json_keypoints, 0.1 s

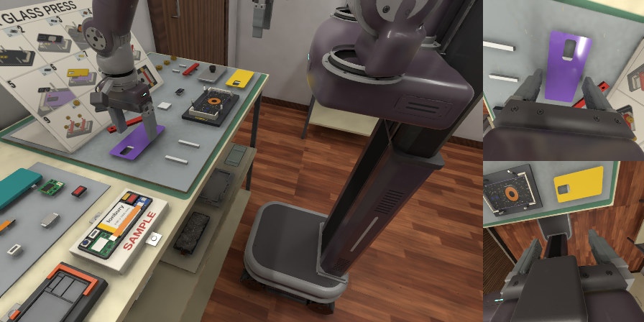R 314 -156 1057, 0 0 -100, 0 -100 0, 94. L 521 237 885, -1 0 -100, 100 0 -1, 78. Base. Camera 141 636 1253, 18 -71 -68, -95 -30 6
{"right": {"points": [314.1, -156.1, 1177.2, 313.9, -99.2, 1057.1, 313.9, -213.2, 1057.2]}, "left": {"points": [521.9, 237.7, 1005.1, 569.8, 237.5, 884.7, 472.0, 237.2, 885.5]}, "base": [0.0, 0.0, 0.000]}

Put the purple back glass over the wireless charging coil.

{"right": {"points": [313.8, -156.3, 1177.2, 313.7, -99.2, 1057.2, 313.7, -213.2, 1057.2]}, "left": {"points": [522.3, 238.9, 991.0, 570.8, 238.6, 870.8, 472.9, 238.6, 871.2]}, "base": [-0.2, -0.1, 0.000]}
